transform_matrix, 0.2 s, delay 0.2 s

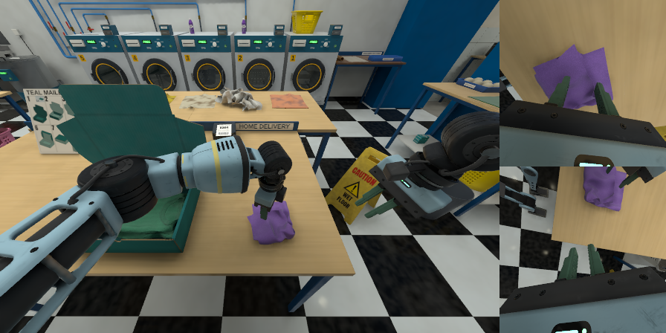R 415 -273 183, 10 29 -95, 89 40 22, 20. L 500 -58 49, 0 0 -100, 90 -44 0, 47. Base. Head 0 42. Camera 191 0 514, 74 0 -67, 0 -100 0
right matrix: -0.444 0.890 0.103 0.415 0.870 0.401 0.286 -0.273 0.213 0.217 -0.953 0.183; gripper: 0.020
left matrix: 0.441 0.897 -0.003 0.500 0.898 -0.441 0.002 -0.058 0.000 -0.003 -1.000 0.049; gripper: 0.047
base: 0.000 0.000 0.000
head: -0.001 0.734

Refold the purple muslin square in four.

left matrix: 0.252 0.968 0.002 0.503 0.968 -0.252 0.002 -0.057 0.002 0.001 -1.000 0.047; gripper: 0.044
